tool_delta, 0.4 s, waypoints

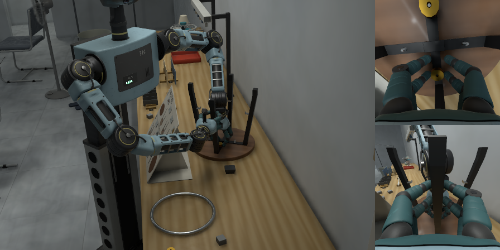R 67 806 1636, 35 1 94, 94 -1 -35, 15, tips 19 -15 131, 19 16 130, -19 16 130, -19 -16 130. L 104 980 1731, 4 100 8, 90 0 -44, 23, tips 19 20 131, 19 -20 131, -19 -21 132, -19 21 131. Base. Camera 1025, -2 46 89, 100 5 0

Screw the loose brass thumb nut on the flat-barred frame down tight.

R500500500500500500485t500509497i500488495m500486494r500512496 L493486500509500397487t500492498i500511496m500512496r500488497 B500500500
